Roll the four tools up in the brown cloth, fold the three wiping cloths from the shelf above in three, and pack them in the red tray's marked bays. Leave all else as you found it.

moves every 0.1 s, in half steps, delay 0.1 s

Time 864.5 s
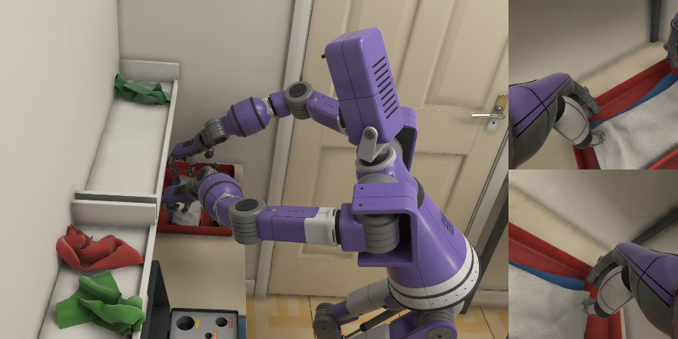C536 R465810661498599510402496519031t515524624i523570625m506570625r490540566e558731659 L466810612499597526599504488030t515476624i524431626m506430626r490460566e518745528

R496492499 L494492499
R496492501 L496494501500500502500
L498496500
R498496500 L498498500
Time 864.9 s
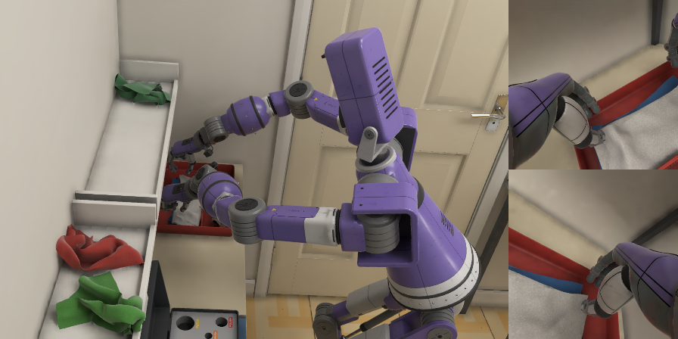C536 R465808661497599510402495519031t515524624i523570625m506570625r490540566e558730659 L465809612498597526599505488030t515476624i524431626m506430626r490460566e518744528

R498498500 L498498500
hold
hold
hold
R504492499501500502500 L505492497
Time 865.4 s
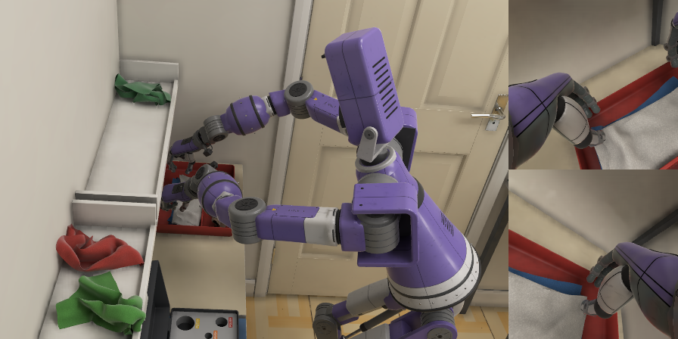C536 R464808661497599510402495519031t515524624i523570625m506570625r490540566e557730659 L464808612498597526599505488030t515476624i524431626m506430626r490460566e518744528

R509484498 L510482494502500500500
R515472500 L517472490504500501500
R518464501500502502500 L522464487506502501500
R521458499501502504500e529470522 L527456484506502501500
